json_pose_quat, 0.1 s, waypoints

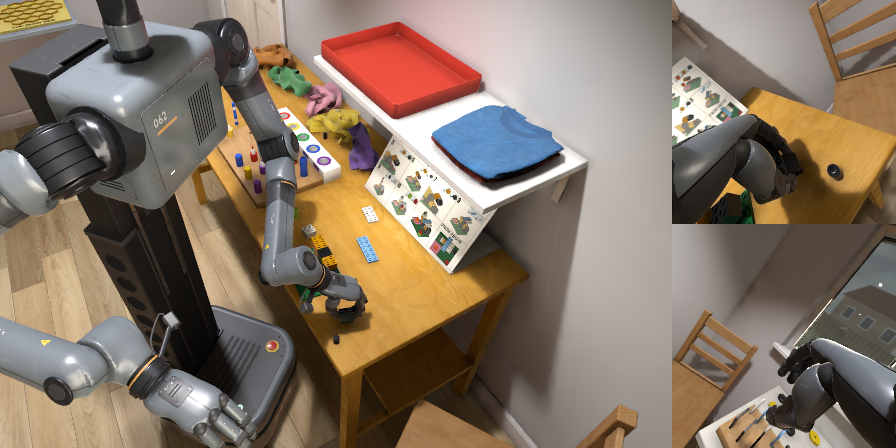R 419 -413 297, 47 -6 -88, 87 -15 47, 44, tips 17 16 124, 26 77 125, 6 77 125, -13 40 67. L 452 10 38, 1 0 -100, -84 -54 -1, 26, tips 17 -28 123, 26 -70 125, 6 -70 124, -13 -40 63. Base. Camera 662 -617 1045, -24 65 -72, 93 36 1
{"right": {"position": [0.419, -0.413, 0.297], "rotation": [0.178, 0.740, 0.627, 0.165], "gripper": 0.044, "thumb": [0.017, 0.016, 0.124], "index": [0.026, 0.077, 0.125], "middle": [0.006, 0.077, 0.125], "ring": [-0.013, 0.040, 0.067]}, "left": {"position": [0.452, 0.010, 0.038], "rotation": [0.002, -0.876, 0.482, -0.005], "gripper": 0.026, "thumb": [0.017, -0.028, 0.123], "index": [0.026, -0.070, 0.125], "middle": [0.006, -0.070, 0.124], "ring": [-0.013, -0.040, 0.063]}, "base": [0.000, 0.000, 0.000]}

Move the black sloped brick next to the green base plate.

{"right": {"position": [0.419, -0.412, 0.297], "rotation": [0.177, 0.741, 0.627, 0.164], "gripper": 0.045, "thumb": [0.017, 0.015, 0.124], "index": [0.027, 0.077, 0.125], "ring": [-0.013, 0.041, 0.066]}, "left": {"position": [0.423, 0.052, 0.073], "rotation": [0.001, -0.898, 0.440, -0.001], "gripper": 0.012, "thumb": [0.020, -0.053, 0.113], "index": [0.025, -0.054, 0.121], "middle": [0.006, -0.056, 0.119], "ring": [-0.013, -0.040, 0.059]}}
